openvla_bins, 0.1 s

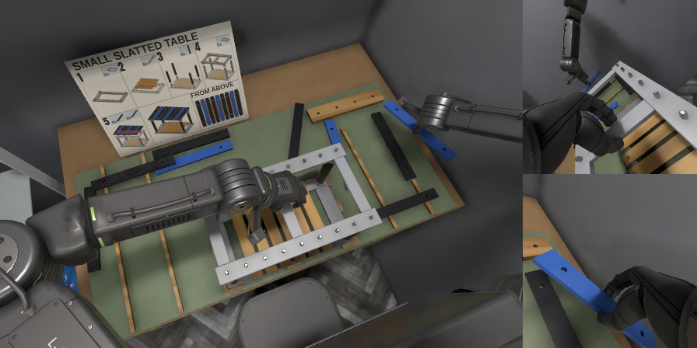R 452 -131 852, -2 39 92, 77 -58 26, 25, tips 11 20 105, 20 57 105, 6 58 106, -8 36 47, -19 36 42. L 52 65 635, -1 38 92, -93 33 -14, 26, tips 13 -20 105, 21 -58 106, 6 -58 105, -8 -36 47, -18 -35 43. Base. Camera 847, 2 -38 -92

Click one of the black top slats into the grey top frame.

123 123 110 128 119 106 29 128 128 128 128 128 128 128 128 128 128 128 128 128 128 128 117 118 127 128 128 128 133 128 130 128 128 126 128 128 126 128 128 129 130 128 129 129 128 128 128
